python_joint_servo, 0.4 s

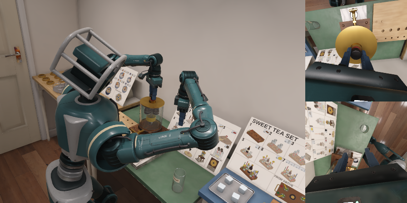R joints 113 37 -86 100 112 -104 115, 420 -138 369, 1 0 -100, -74 -67 -1, 52. L joints 113 35 -86 99 -68 104 -121, 423 131 369, 1 0 -100, 14 99 0, 30. Torso joints 356. Base. Camera -192 -808 907, 49 74 -45, 85 -52 7
right.servo_j([1.977, 0.638, -1.495, 1.746, 1.951, -1.812, 1.998])
right.gripper.move(0.052)
left.servo_j([1.978, 0.613, -1.499, 1.726, -1.191, 1.808, -2.108])
left.gripper.move(0.030)
torso.move(0.356)
base.move(0.000, 0.000, 0.000)

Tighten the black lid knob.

right.servo_j([1.978, 0.636, -1.495, 1.742, 1.952, -1.814, 1.997])
left.servo_j([1.974, 0.610, -1.505, 1.727, -1.193, 1.808, -2.220])
left.gripper.move(0.001)
